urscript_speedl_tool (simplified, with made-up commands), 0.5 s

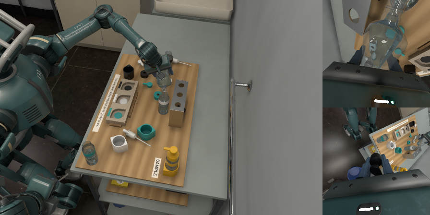R -270 679 268, -4 79 61, 37 -56 74, 29. L 43 856 900, 35 88 31, -93 38 -3, 61. Base. Camera 1004, 3 78 63, 100 -3 0

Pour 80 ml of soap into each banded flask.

right: speedl(in_tool([0.000, 0.000, 0.000, 0.00, 0.00, 0.00]), a=5)
right: rq_move(255)
left: speedl(in_tool([0.012, 0.013, 0.032, -0.03, 0.31, -0.13]), a=5)
left: rq_move(136)
set_base([0.000, 0.000, 0.000])
